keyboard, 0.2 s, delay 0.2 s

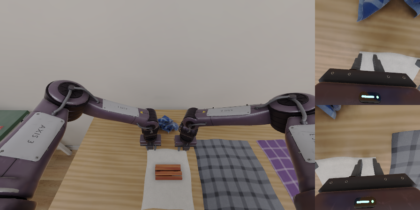R 147 683 309, 0 100 0, 100 0 0, 31. L -37 682 313, 0 100 0, 100 0 0, 32. Base. Head 0 45. Camera 1536, 0 71 70, 100 0 0

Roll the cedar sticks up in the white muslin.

R> f7 L> f7
